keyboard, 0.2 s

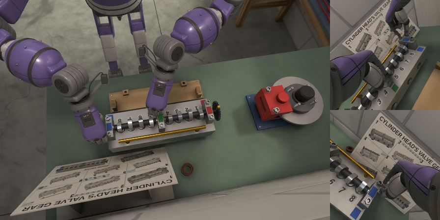R -185 709 190, 0 100 0, 33 0 -94, 9, tips 15 30 125, 15 65 125, 7 43 74, -10 40 66. L -17 708 286, 0 100 0, 26 0 97, 9, tips 15 -30 124, 15 -65 125, 6 -43 74, -10 -40 66. Base. Camera 868, 2 93 36, 100 -3 0

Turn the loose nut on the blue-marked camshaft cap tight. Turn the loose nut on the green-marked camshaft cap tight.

R> d16 s6 x1 index 0 -1 0 L> d10 s14 x1
